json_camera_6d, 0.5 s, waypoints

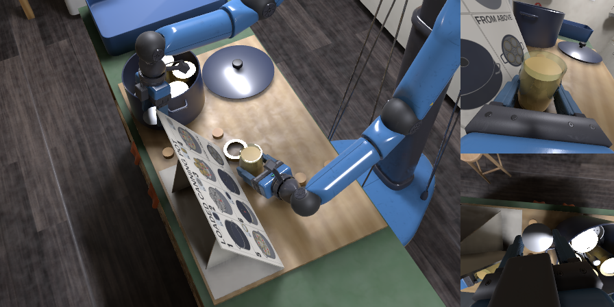R -206 -110 1440, -7 65 75, -63 -61 47, 62. L 60 31 1484, -57 -40 72, 78 -55 31, 67. Base. Camera 1288, -6 -57 -82
{"right": {"position": [-0.206, -0.110, 1.440], "rotation": [-0.772, 0.443, -0.456, -0.632, -0.613, 0.474], "gripper": 0.062}, "left": {"position": [0.060, 0.031, 1.484], "rotation": [-0.267, -0.736, -0.622, 0.776, -0.547, 0.315], "gripper": 0.067}, "base": [0.000, 0.000, 0.000]}

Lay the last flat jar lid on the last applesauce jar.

{"right": {"position": [-0.115, -0.123, 1.432], "rotation": [-0.543, 0.674, -0.502, -0.839, -0.413, 0.353], "gripper": 0.058}, "left": {"position": [0.081, 0.028, 1.473], "rotation": [-0.275, -0.736, -0.619, 0.770, -0.554, 0.316], "gripper": 0.057}, "base": [0.000, 0.000, 0.000]}
